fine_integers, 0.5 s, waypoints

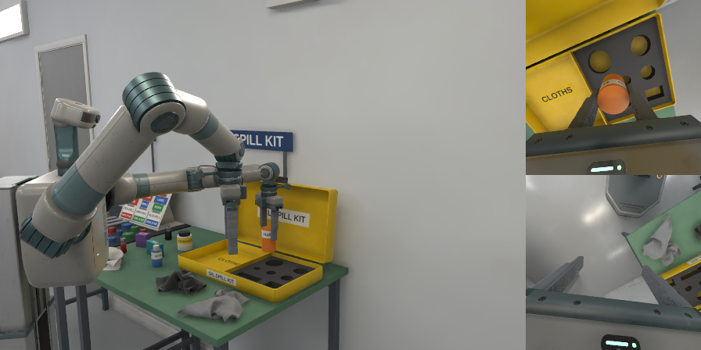R 505 -133 322, 0 0 -100, 0 100 0, 128. L 688 374 176, -1 -1 -100, 46 -89 0, 57. Base. Camera 436 -1297 697, 14 98 -16, 99 -14 -1
50515,-13299,32218,-8,-31401,41,12800,68786,37371,17644,30483,7462,-205,5694,0,0,0

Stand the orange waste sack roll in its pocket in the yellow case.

50502,-13355,32221,-12,-31405,20,12800,79719,32842,15574,29634,10442,49,5183,3,-8,-6
